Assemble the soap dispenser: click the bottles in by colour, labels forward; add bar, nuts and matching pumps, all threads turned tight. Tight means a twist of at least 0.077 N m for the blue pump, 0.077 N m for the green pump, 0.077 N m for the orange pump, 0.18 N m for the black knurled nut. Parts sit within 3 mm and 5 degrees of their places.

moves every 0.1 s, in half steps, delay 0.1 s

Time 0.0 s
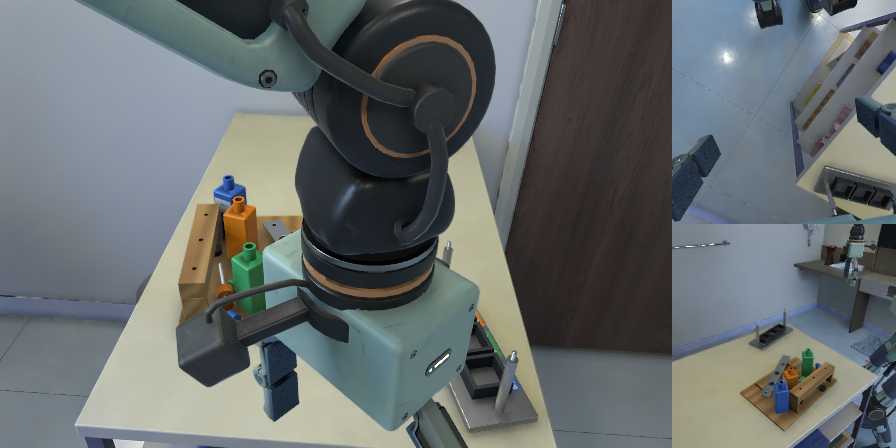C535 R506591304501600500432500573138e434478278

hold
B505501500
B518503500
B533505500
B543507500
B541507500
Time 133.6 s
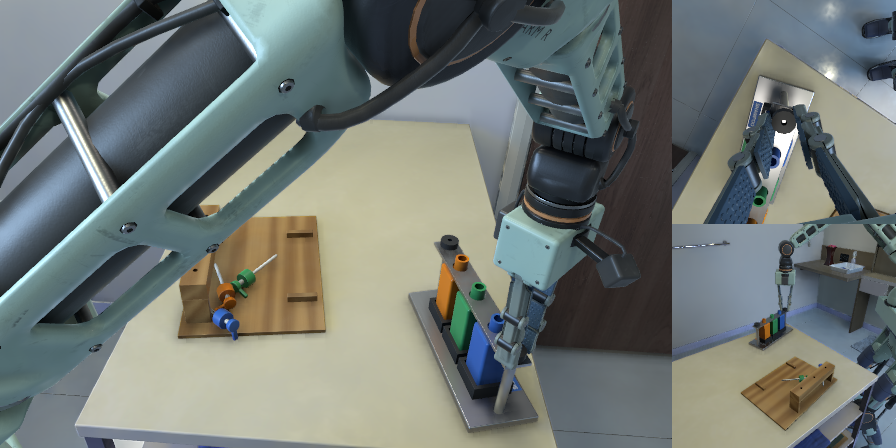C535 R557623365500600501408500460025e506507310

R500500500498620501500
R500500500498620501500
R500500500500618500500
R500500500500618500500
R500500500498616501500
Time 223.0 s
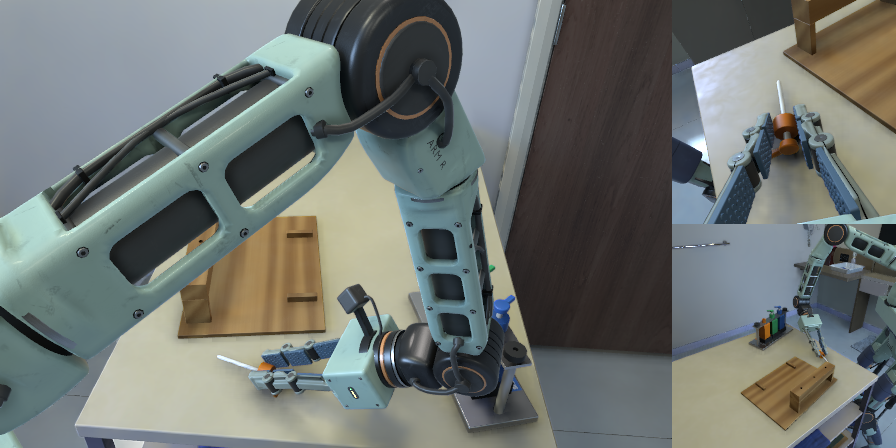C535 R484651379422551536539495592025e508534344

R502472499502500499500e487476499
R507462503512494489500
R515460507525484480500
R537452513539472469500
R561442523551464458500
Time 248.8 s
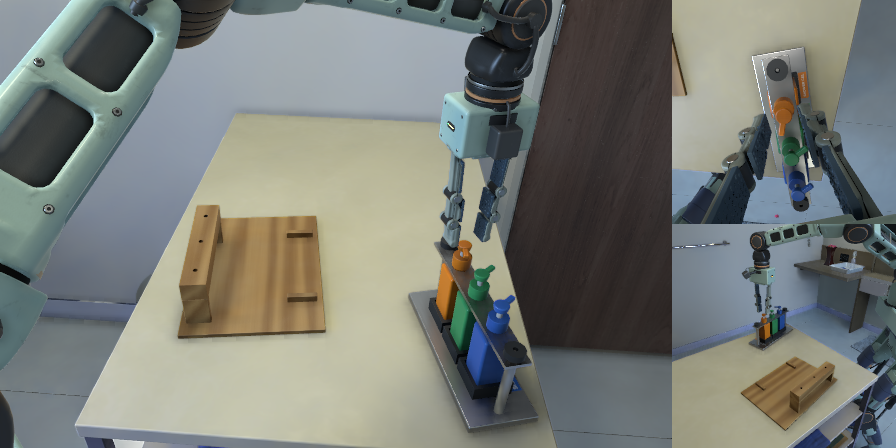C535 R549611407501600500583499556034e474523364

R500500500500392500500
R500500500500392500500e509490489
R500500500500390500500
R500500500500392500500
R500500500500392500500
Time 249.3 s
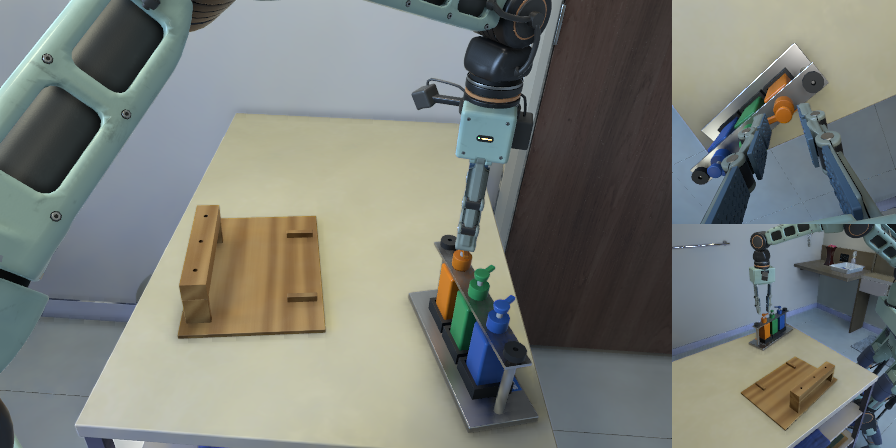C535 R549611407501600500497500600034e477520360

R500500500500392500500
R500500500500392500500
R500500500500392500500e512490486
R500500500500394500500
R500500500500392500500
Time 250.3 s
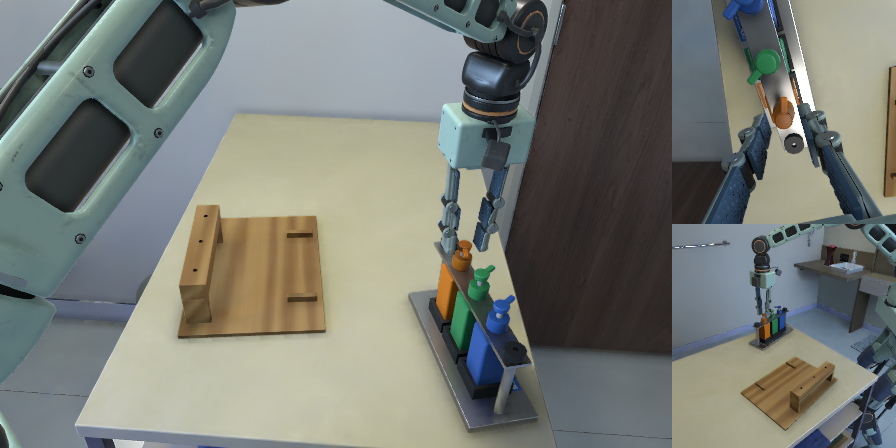C535 R549618407500600501405501469034e486518353

R500510500
hold
hold
R500502500500510500500
R500502500500550500500e485504513
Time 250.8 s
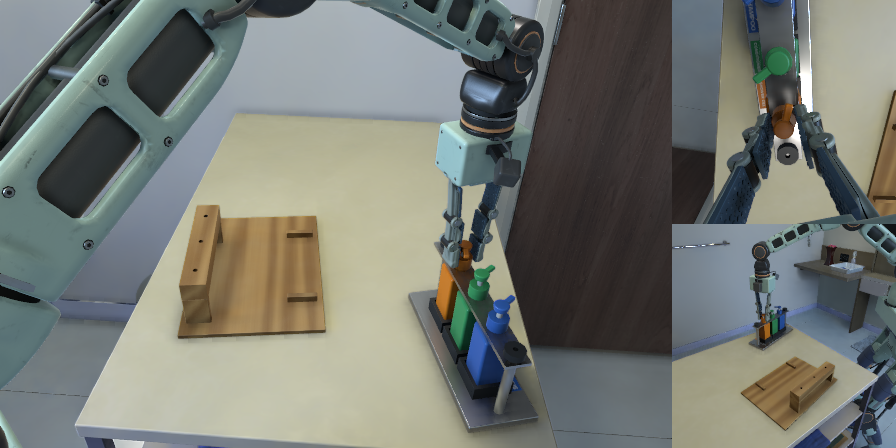C535 R549620407501600501406501466026e487518353

R500502500500592500496
R500502500500612500500
R500502500500616500500
R499502498500614500500
R499502498500614500500
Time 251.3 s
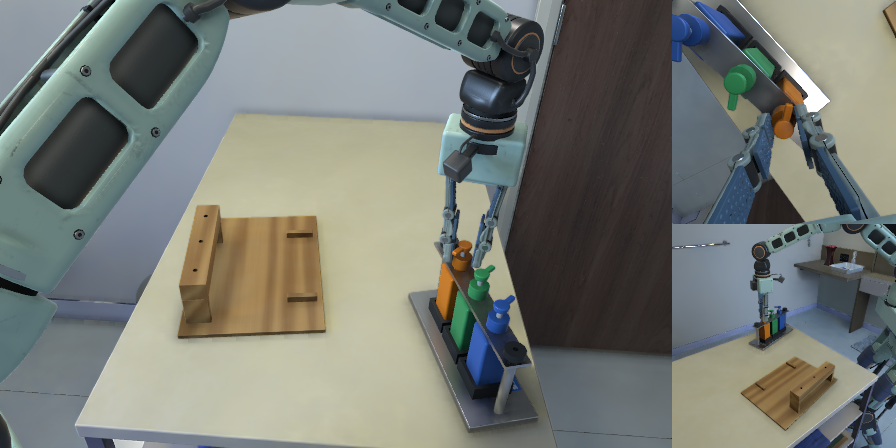C535 R549620407501600501414500551026e481520358

R500502500498618501500e479520525
R500502500498618501500
R498502501500616500500
R498502501500618500500
R500502500500616500500
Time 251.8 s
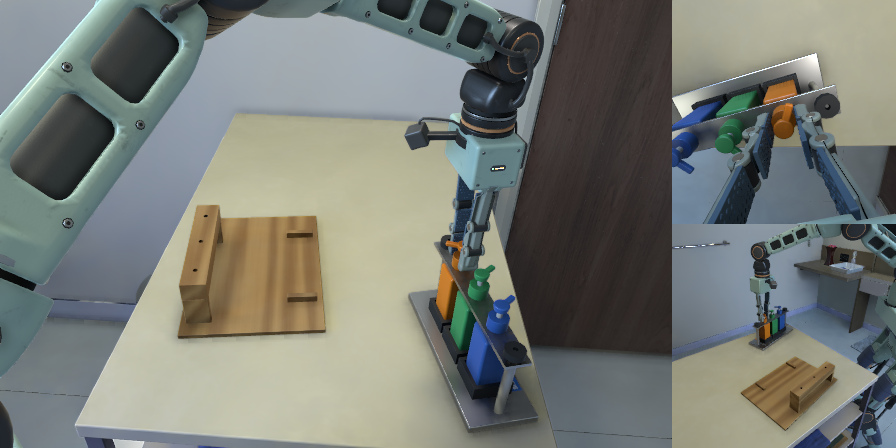C535 R549620407501600500505500600026e477524363

R500502500500616500500
R500502500500616500500e481520518
R500502500499618498500
R498502501499616498500
R498502501500616500500
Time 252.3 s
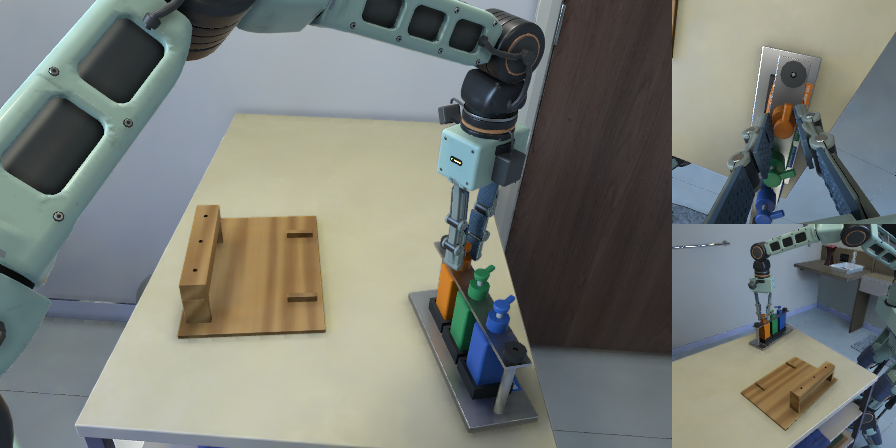C535 R549621407500600500591500542026e473529368

R500502500500616500500
R500502500500612500500
R500502500500584500500e488516511
R500502500500548500500
R500502500500522500505
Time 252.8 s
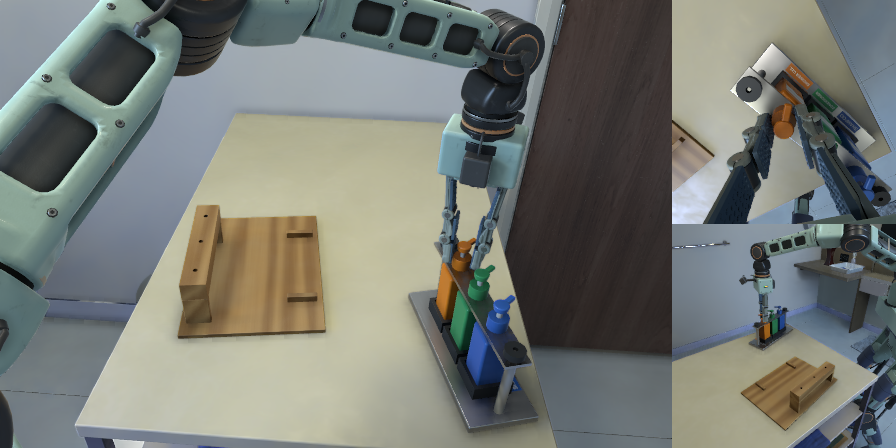C535 R549621407500600500589500454026e471533371

R500502500500508500500
hold
hold
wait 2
R500502500500500500510
R500502500500500500509
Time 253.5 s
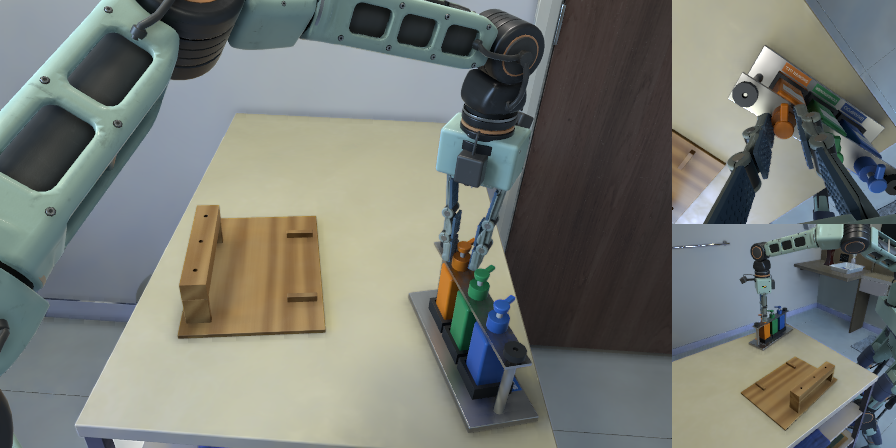C535 R549621407500600500586500449026e470533371

hold
hold
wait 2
R500488500
R500472500
R500448500
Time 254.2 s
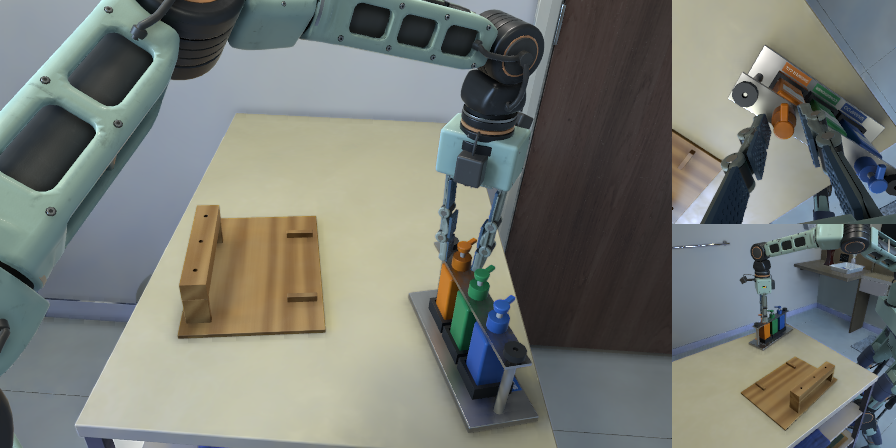C535 R549618407500600501586500449034e470532370

R494430495
R479418478
R463416462
R460424458e450444479
R465436461
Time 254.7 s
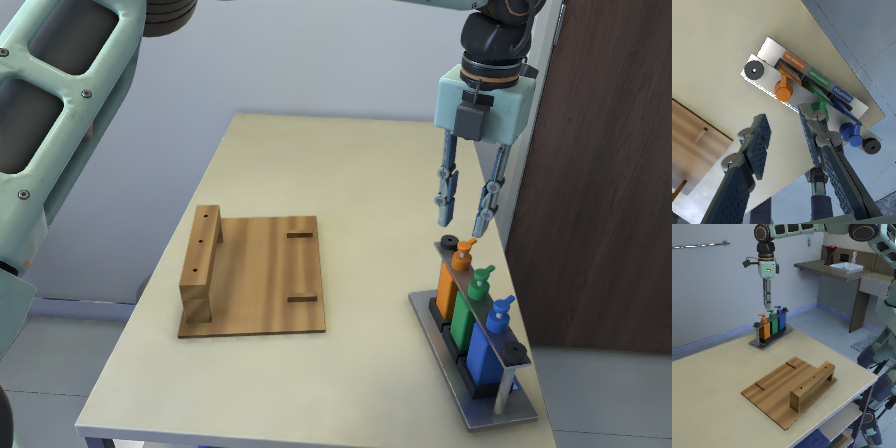C535 R542598400501600501586500449034e462518365

R476458473
R486474483
R494488492
R496496498
hold
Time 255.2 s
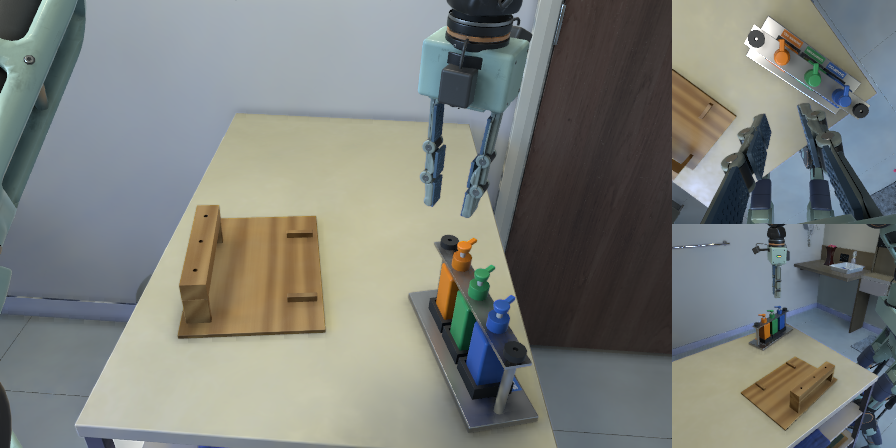C535 R539591396500600501586500449035e457513362

R500502500
hold
hold
hold
hold
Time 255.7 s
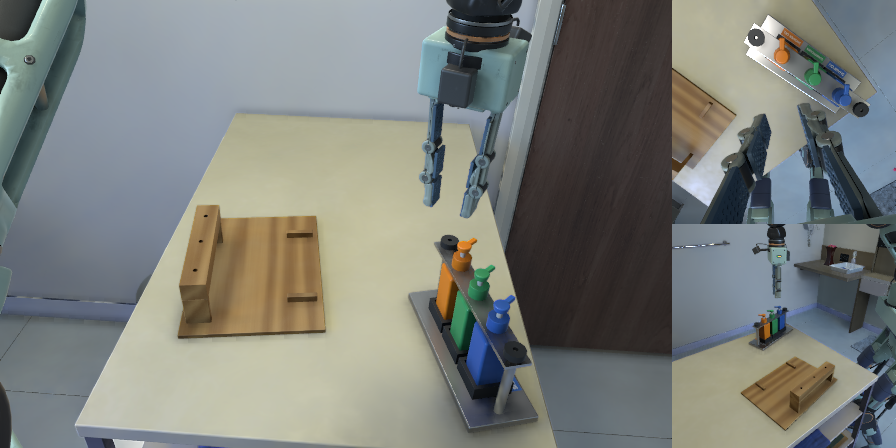C535 R538591396500600500586500449034e458513362

hold
hold
hold
hold
hold
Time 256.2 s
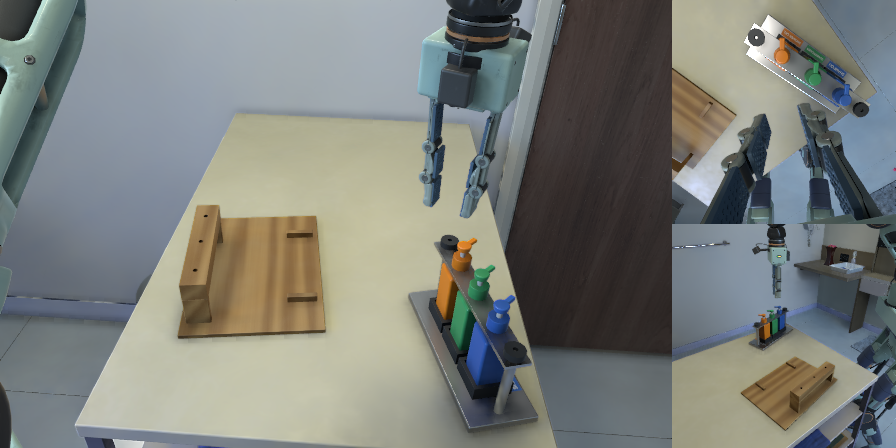C535 R538591396500600500586500449034e458513362

done
